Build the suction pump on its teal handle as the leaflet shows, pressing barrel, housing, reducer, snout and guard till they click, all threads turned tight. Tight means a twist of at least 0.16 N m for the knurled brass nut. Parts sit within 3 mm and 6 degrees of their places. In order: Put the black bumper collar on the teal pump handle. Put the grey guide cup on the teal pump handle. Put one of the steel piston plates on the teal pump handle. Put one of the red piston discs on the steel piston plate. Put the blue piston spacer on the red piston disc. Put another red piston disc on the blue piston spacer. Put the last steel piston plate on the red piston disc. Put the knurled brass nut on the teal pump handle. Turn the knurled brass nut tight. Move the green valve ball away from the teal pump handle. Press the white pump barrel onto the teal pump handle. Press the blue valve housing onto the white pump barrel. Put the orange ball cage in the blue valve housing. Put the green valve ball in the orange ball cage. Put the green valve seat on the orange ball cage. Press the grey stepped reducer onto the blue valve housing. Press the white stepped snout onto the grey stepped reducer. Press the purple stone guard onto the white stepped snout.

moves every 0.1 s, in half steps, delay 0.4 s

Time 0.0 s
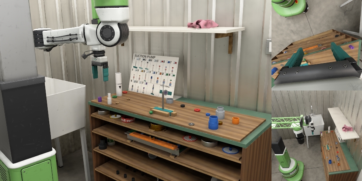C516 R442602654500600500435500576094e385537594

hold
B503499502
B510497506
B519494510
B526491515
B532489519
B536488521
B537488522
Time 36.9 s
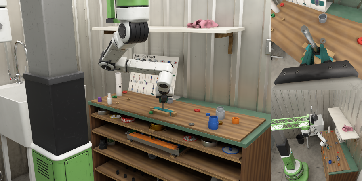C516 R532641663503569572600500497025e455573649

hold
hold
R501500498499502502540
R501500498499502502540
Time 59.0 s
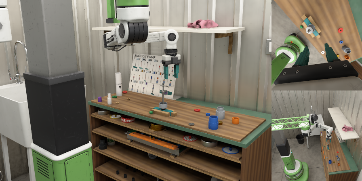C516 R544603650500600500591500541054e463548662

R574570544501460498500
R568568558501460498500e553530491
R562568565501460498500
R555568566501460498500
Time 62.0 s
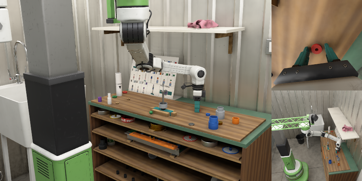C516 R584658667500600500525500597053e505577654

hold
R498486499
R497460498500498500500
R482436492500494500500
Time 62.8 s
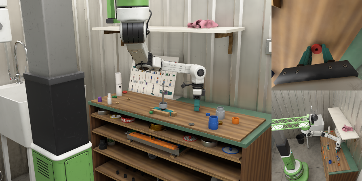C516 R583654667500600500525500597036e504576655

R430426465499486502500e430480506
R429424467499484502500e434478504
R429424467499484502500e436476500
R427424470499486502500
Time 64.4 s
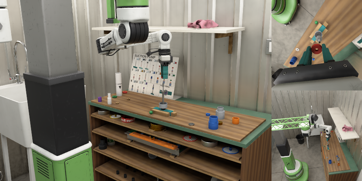C516 R533603659500600500488500599036e451554656

hold
R500504500
R500510500
R498522499
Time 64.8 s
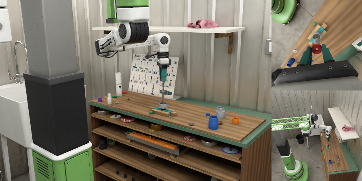C516 R532608661500600500487500599036e450556654

R498532499
R500548500
R500558500e499522490
R500552500
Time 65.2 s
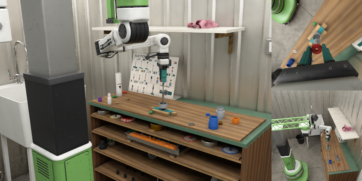C516 R532609661500600500487500599036e450556654

R500536500
R501518498
R500504500
hold
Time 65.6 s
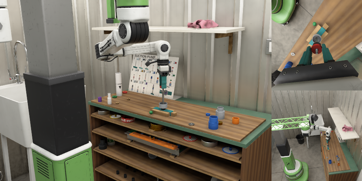C516 R531620661500600500487500599036e449561652

hold
R500500500500500500514
hold
hold
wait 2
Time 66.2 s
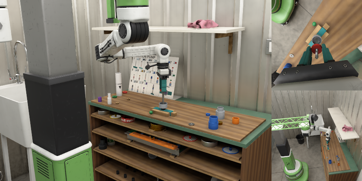C516 R531623661500600500487500599036e449563651

hold
hold
hold
R500468500
R500438500
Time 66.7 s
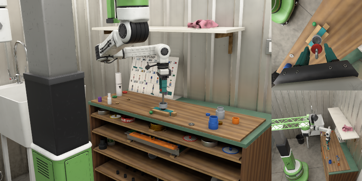C516 R531623661500600500487500599050e449563651

R503424499
R505430499500502500500
R521450496500504500500
R538478490500504500500
R560510484499506502500
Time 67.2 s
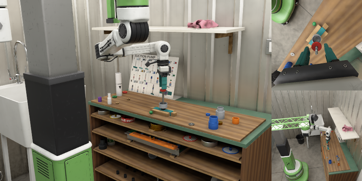C516 R531617661500600500487500599050e449560653

R574536483500508500500e574514524
R585552480500510500500
R589560477500510500500
R592564476500510500500
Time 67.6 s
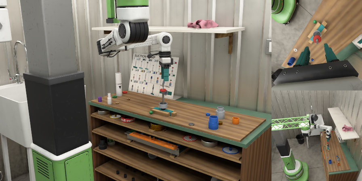C516 R536607660500600500489500599050e454556656

R592564476501510498500
R592564476501512498500
R592562476501512498500e593526495
R591562478501510498500e593522491
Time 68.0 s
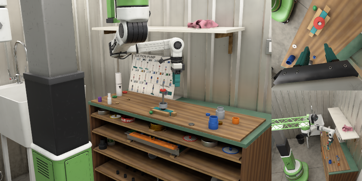C516 R553616656499600499495500600050e471560661

R590560480501510498500e590522484
R583556480501510498500e583522480
R574552483501508498500e575520478
R561548486501506498500e560518479
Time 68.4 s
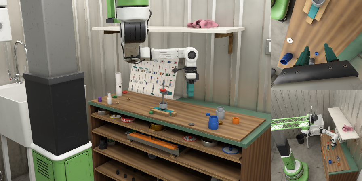C516 R572630651499600500503501600050e490567661

R545546489501506498500e546516480
R524542495
R510534499
R502520501
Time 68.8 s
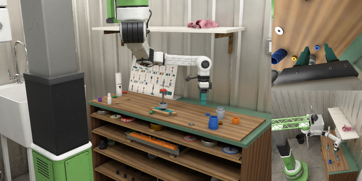C516 R589642647499600500510500600050e508571657

hold
hold
hold
R498510499498500499490
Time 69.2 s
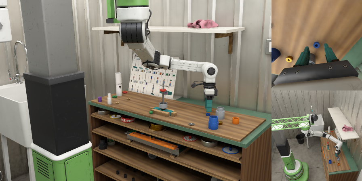C516 R595651646500600500513500599050e515575653

R497522498
R497528498
R500526500
R500518500
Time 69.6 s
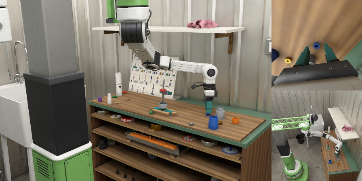C516 R595652645500600500513500599050e515575653

hold
hold
hold
hold
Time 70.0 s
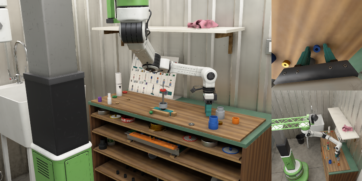C516 R595658645500600499513501599041e515578651

hold
R500498500500500500460
hold
hold
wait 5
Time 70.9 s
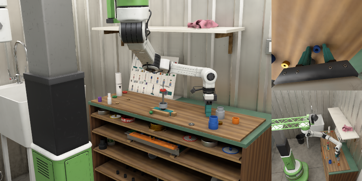C516 R595658645500600499513501599040e515578651

R497484501
R493458501
R476436502500496500500e472472525
R451426502500492500500
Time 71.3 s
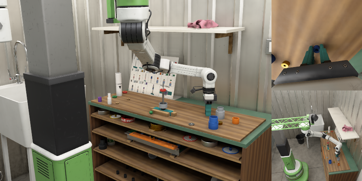C516 R595658645500600499513501599023e515578651

R429422503499490502500
R418422502499492502500
R417424504499492502500
R417424504499490502500e418468518
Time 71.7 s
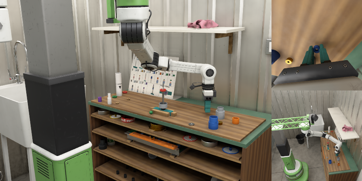C516 R593650646501600500512500599023e512575654

R416422505499490502500e418464515
R415422504499490502500e418464511
R415424507499490502500
R415426511499490502500
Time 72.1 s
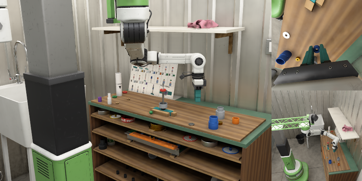C516 R577634646501600500505500600023e495570659

R413432519500492500500
R411438527500492500500
R416450535499492502500
R426464541499492502500e426472481
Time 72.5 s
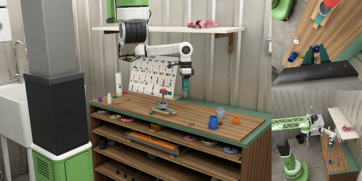C516 R560618647501600500498500600023e478563661

R441482542499492502500e441478482
R455498539500494500500
R471514527500496500500
R487526515
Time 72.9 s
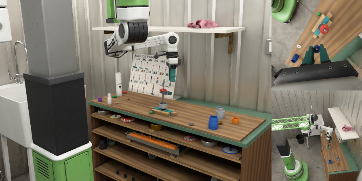C516 R542605653501600500492500600023e460557659

R498526503
R500514500
hold
hold
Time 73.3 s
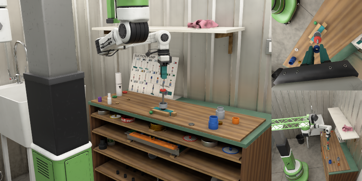C516 R532604660501600499487501599023e450554655

hold
R500504500
R501510498
R501520498
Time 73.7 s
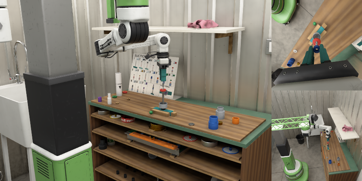C516 R531608661500600500487500599023e449556654

R498528499
R500540500
R500546500
R500540500
R498528499
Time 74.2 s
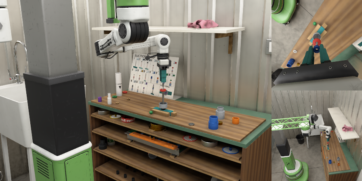C516 R532610661500600500487501599023e449558654

R501514498
hold
R500502500
R500502500
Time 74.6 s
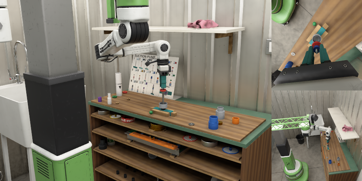C516 R531619661500600499487501599023e449562652

hold
R500502500500500500531
hold
hold
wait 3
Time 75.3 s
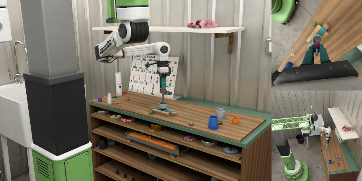C516 R531620661500600500487500599023e449563651

hold
hold
hold
hold
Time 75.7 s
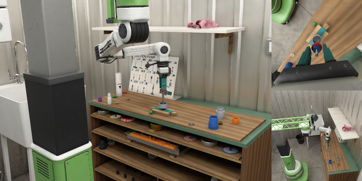C516 R531621661501600500487501599045e449563651

R500472500e500480509
R500446500
R498438496
R493446492
R481460477
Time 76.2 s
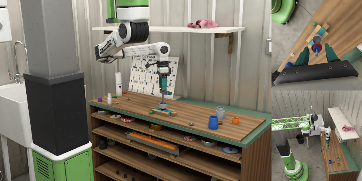C516 R531620661500600499487501599054e449563651

R467474465
R461488459
R466496462
R481500477
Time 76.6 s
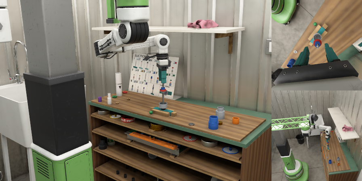C516 R530608660501600500487500599054e448557653

R493500492
hold
hold
R500494500e499488502
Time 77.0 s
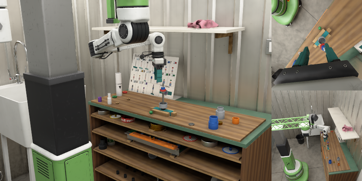C516 R523606652501600500487500599054e442557649

R500482500e499476502
R500472500e500468500
R500470500e500470500
R500480500e500480500
hold
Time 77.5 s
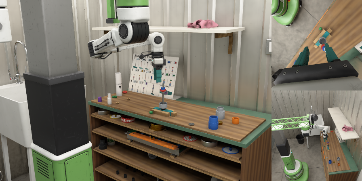C516 R523606652501600500487501599054e441556649

hold
hold
B500502500
B501508500
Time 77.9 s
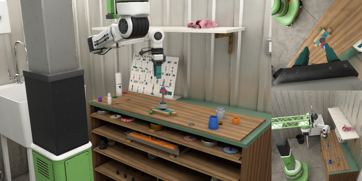C516 R523600652500600500487500599054e441550649

B502515500
B502522500
B503529500
B504536500
